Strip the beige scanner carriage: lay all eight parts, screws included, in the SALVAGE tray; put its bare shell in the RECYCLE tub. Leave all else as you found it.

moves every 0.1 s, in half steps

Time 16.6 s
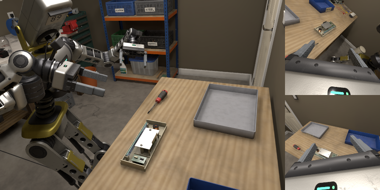C531 R467572385591542504511486402110e359576351 L479605495497545411403476492110e431624574

hold
B502500495
B506500484
B512500468
R500502498 B517499453
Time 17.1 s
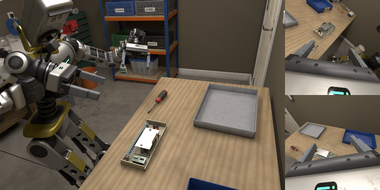C531 R464571380591542498505486401110e355576352 L483605489491545411403476498110e439624572

L502500498 B521499441
R500500498 L500500496 B524498433
B525498430
R500500498 B525498431
L500500500 B523499436
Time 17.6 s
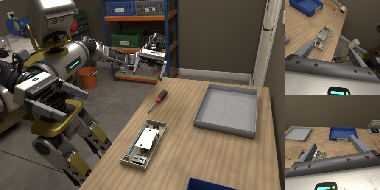C531 R451572359588542476480486403110e339576360 L497605460469545416405476522110e473624552

B520499444
B515500456
R500500502 B510500471
B505500488
R502500502 L500500504
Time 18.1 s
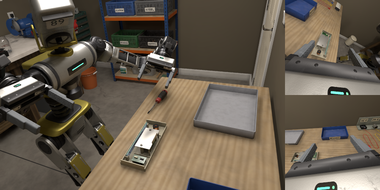C531 R444572351584542466469486406110e331576366 L501605446459545421409476533110e491624537

hold
hold
hold
hold
L499508490510490501460
L498518480522480502460
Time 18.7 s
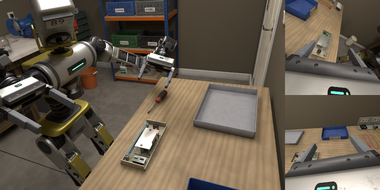C531 R444572351584542466469486406110e331576365 L500606446461547421408475530092e491623538

L498522476526476504460
L498522476526474504460
L496520478526474502462
L496520478528474502500
L496522478528476504500
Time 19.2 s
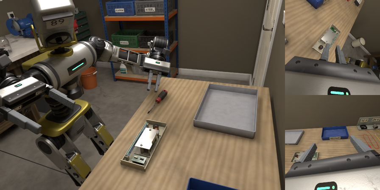C531 R444572351584542466469486406110e331576365 L500612439478566428405468500020e495618535

L496522476526476504500
L496520478526474504500
L496520480526474504500
L496520480528476504500
L496520480528476502500
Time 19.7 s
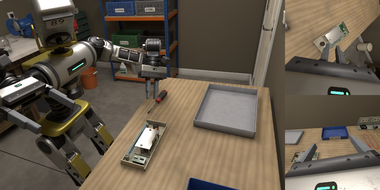C531 R444572351584542466469486406110e331576365 L499617434490582443410469471020e500613524

L494520478526476502500
L494520480526474504500
L494520480528474504500
L494520480528476504500e508472447
L492518481526476502500e508462453
